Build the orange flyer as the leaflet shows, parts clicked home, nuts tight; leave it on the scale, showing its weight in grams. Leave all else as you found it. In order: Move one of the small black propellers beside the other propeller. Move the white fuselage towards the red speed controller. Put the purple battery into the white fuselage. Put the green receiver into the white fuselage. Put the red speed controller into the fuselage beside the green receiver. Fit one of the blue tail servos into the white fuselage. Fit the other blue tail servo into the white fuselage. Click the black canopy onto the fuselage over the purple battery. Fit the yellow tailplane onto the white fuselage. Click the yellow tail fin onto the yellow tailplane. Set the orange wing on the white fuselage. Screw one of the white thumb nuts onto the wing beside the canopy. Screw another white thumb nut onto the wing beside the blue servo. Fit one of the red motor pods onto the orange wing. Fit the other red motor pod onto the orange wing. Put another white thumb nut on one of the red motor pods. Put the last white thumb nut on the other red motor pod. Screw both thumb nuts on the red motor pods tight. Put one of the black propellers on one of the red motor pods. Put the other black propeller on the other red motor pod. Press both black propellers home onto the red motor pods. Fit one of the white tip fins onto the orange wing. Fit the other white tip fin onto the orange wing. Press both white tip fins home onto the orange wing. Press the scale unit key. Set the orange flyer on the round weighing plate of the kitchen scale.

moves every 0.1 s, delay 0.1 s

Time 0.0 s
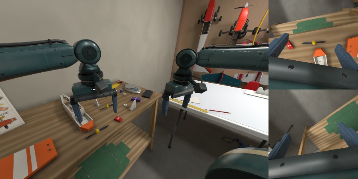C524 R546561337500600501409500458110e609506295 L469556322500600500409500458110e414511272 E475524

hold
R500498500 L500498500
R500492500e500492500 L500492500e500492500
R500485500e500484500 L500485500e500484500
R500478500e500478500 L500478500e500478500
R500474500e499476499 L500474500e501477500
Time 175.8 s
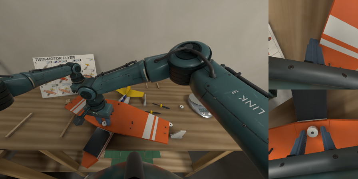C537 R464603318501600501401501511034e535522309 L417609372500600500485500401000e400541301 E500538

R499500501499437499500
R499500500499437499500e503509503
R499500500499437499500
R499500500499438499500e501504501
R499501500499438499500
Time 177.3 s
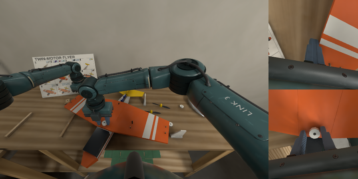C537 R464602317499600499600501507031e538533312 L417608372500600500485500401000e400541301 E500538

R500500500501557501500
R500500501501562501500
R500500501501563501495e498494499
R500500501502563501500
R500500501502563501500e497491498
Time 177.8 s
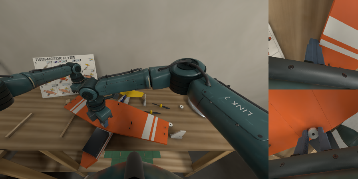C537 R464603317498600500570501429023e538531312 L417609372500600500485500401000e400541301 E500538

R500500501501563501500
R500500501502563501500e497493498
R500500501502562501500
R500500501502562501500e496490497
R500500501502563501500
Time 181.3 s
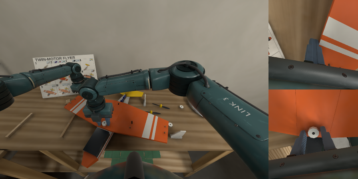C537 R464604317499600499600501506032e538534312 L417609372500600500485500401000e400541301 E500538

R500500500501557501500
R500500500501562501500
R500500501501563501494e499493499
R500500501501563501500
R500500501502563501500
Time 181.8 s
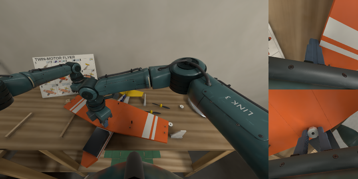C537 R464603317498600500571501429023e538531312 L417609372500600500485500401000e400541301 E500538

R500500500502563501500e498492498
R500500500501563501500
R500501500501562501500
R500501500501562501500e497494498
R501500500502563501500
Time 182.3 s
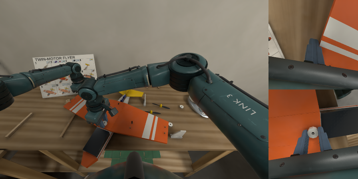C537 R464603318499600501467501406023e537528311 L417609372500600500485500401000e400541301 E500538

R501500500502563501500e496490497
R500500500501562501500
R500500500501563501500e495490496
R500500500502563501500
R500500500502563500500
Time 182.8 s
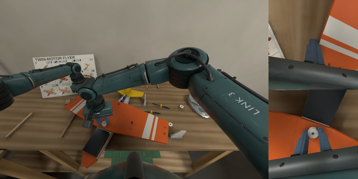C537 R464603317500600501401500489023e535524310 L417609372500600500485500401000e400541301 E500538

R500500500501562501500e495490496
R500500500501562501500
R500500500502559500500
R500500500501538500500
R500500500501515500500
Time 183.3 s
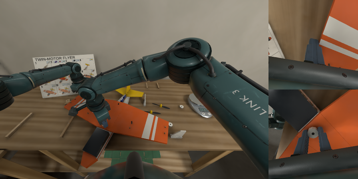C537 R464603317501600500446501584023e533519308 L417609372500600500485500401000e400541301 E500538

hold
hold
R500500501500475500512e501502501
R500500501499450500500
R500500501499438499500e504509504
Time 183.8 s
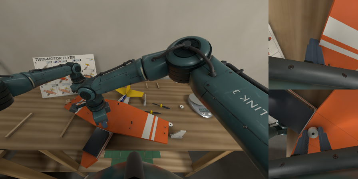C537 R464603317501600500447501585027e533519308 L417609372500600500485500401000e400541301 E500538

R499500501499438499500
R499500501499437499500e502508503
R499500502499437499500
R499500501499437499500
R499500501499438499500e503509503
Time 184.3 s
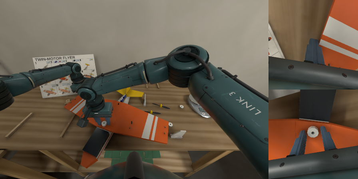C537 R464603318501600501401501489035e535524310 L417609372500600500485500401000e400541301 E500538

R499500500499438499500
R499499500499438499500e503506502
R499500499498437499500
R499500500499437499500e501504501
R499500500499437499500
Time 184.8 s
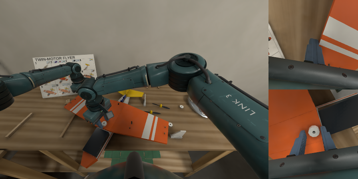C537 R463603318499600501467501406035e536529311 L417609372500600500485500401000e400541301 E500538

R499500499499438499500
R500500499499438499500e502505501
R500500499499437499500
R500500499499437499500
R500500499499438499500e501505501
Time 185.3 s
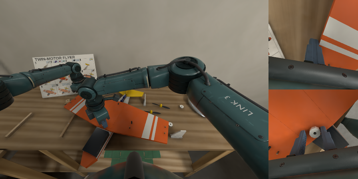C537 R463603318499600501570501429035e537531312 L417609372500600500485500401000e400541301 E500538

R501500499499438499500
R501500499499445499484
R501501499500487500500e501499500
R500500500501533501500
R499500500501557501500
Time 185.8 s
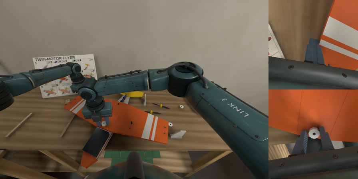C537 R464603317499600500600501506025e538534312 L417609372500600500485500401000e400541301 E500538

R499500500501562501500e498495499
R500500500501563501493
R500500500501563501504e500493499
R500500501502563501500
R500500501502563501500e496491498
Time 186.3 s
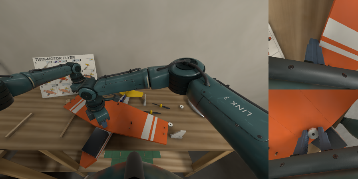C537 R464603317499600500553501415024e537531312 L417609372500600500485500401000e400541301 E500538

R500500501502563501500
R500500501502562501500
R500500501502562501500e497493498
R501500501502563501500
R501500501502563500500e496491497
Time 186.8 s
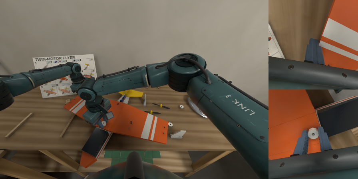C537 R463603317499600501447500415024e536528311 L417609372500600500485500401000e400541301 E500538

R500500500502563500500
R500500500502563500500e495490496
R501500500502562500500
R501500501501562501500e496489496
R501500500501563501500
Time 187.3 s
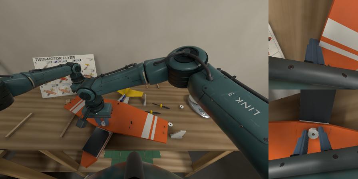C537 R463604317501600501401500512024e534524309 L417609372500600500485500401000e400541301 E500538

R500500500501563501500
R500500500501554500510
R500500500501513500500e498498499
R500500500500467499500
R500500500499443499500e503507503
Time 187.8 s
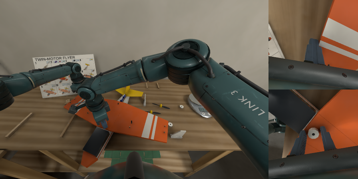C537 R464604317501600500443501582034e533520308 L417609372500600500485500401000e400541301 E500538

R500500500499438499500
R500500500499437499500e504507503
R500500499498437499500
R500500500498438499500e504508503
R499500501499438499500
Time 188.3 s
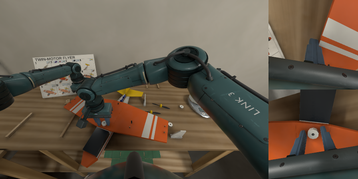C537 R464603317501600501401501489034e534525310 L417609372500600500485500401000e400541301 E500538

R499500500499437499500e503506502
R500500500499437499500
R500500500499438499500
R500500500499438499500e504507502
R499500500499438499500
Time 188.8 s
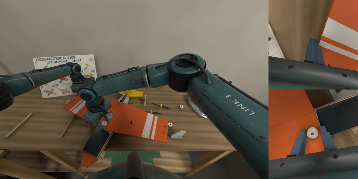C537 R464604317500600502466501406034e536529311 L417609372500600500485500401000e400541301 E500538

R499500499498437499500e502505501
R500500500498437499500
R500500500499438499500e502505501
R500501500499438499500
R500500499499437499500e500502500
